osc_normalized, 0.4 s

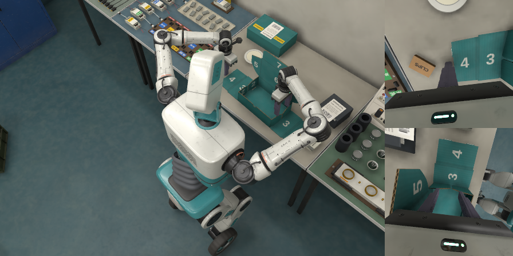R 467 -59 80, 2 -2 -100, -100 -3 -2, 62. L 456 329 13, 0 0 -100, 1 -100 0, 0. Base. Camera -377 -614 1556, 27 44 -86, 77 -63 -9

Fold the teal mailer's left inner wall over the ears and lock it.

[0.000, 0.000, 0.000, 0.000, 0.000, 0.000, 0.05, 0.001, -0.080, 0.003, 0.005, -0.005, 0.002, 1.00, 0.000, 0.000, 0.000]
